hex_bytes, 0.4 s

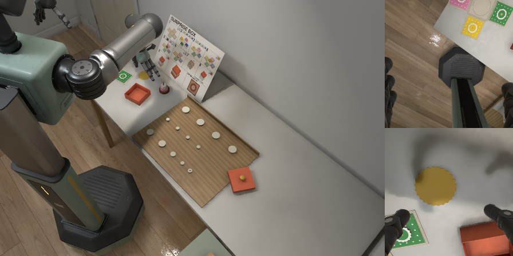R -262 1185 1228, 0 100 -1, 74 -1 -67, 91, tips 0 -58 145, 23 98 133, 0 51 146, -23 103 129. L -627 856 1193, 0 100 0, 95 0 -31, 126, tips 0 76 145, 23 -74 147, 0 -74 147, -23 -74 147. Base. Camera 1252, 1 82 58, 100 -1 0

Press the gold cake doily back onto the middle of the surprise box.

88773195680B80C7E472A80088080480080080080079A7A58008008007FC8047FE800800800000800800800800800800800800800800800800800800800
